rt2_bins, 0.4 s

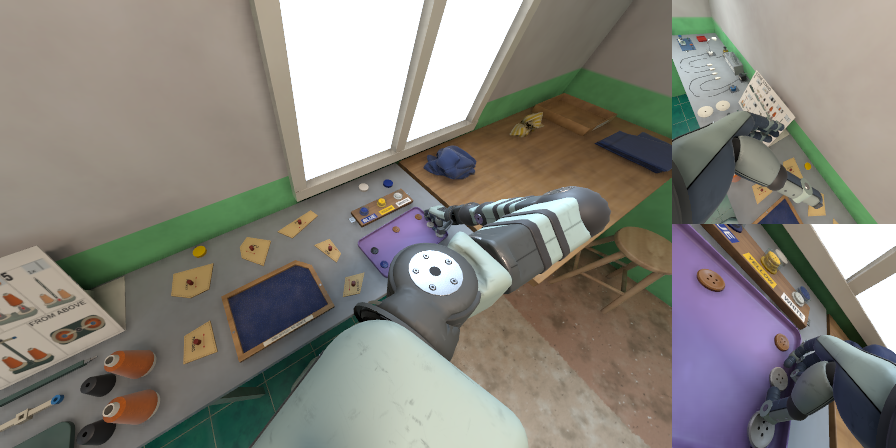R 144 -677 6, 0 0 -100, 86 -51 0, 20, tips 14 16 91, 14 61 92, 5 37 62, -8 34 55. L 467 123 626, 48 -68 -56, -56 -73 40, 81, tips 13 10 103, 18 -89 104, 3 -89 105, -11 -90 102. Base. Head -50 54. Camera 98 -59 706, 38 -45 -81, -77 -64 0

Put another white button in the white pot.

0 128 128 127 128 128 128 212 128 131 127 128 123 128 128 128 128 128 128 128 128 128 128 128 128 128 0 128 128 128 128 128 128 128 128 128 128 128 128 128 128 128 128 128
